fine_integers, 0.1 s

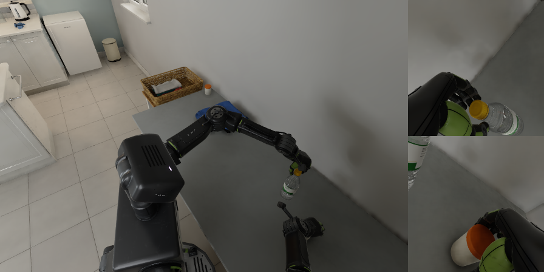R 635 -42 849, 13 1 -99, 98 15 13, 82, tips 15 -2 124, 21 94 126, 4 95 126, -12 95 122, -27 93 108. L 660 162 1010, 0 0 -100, -100 -3 0, 34, tips 15 -22 125, 21 -72 125, 4 -70 126, -13 -72 122, -28 -74 109. Base. Camera 135 -314 1811, 14 70 -70, 98 -21 -2
63514,-4171,84874,19803,23165,1374,8155,1523,-178,12415,2070,9448,12567,420,9506,12565,-1226,9544,12187,-2726,9343,10760,65965,16164,101026,-22488,21925,-37,3447,1494,-2158,12467,2073,-7219,12546,382,-6990,12565,-1286,-7192,12183,-2760,-7390,10926,0,0,0

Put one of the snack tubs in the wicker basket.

63509,-4168,84877,19803,23166,1377,8136,1530,-169,12417,2066,9467,12564,425,9524,12565,-1201,9554,12156,-2724,9674,10651,65960,16161,101032,-22487,21925,-35,2591,1495,-2649,12467,2123,-6974,12546,382,-6397,12564,-1286,-6590,12183,-2759,-6898,10926,-7,3,0
